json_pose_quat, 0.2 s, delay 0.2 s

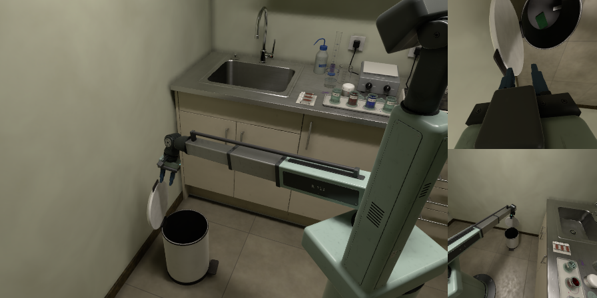R 810 504 643, -4 25 -97, -60 -78 -18, 37. Camera -422 761 1687, 75 -34 -57, -41 -91 1
{"arm": {"position": [0.810, 0.504, 0.643], "rotation": [0.114, -0.941, 0.314, 0.060], "gripper": 0.037}}

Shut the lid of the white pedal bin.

{"arm": {"position": [0.842, 0.540, 0.655], "rotation": [0.117, -0.941, 0.313, 0.056]}}
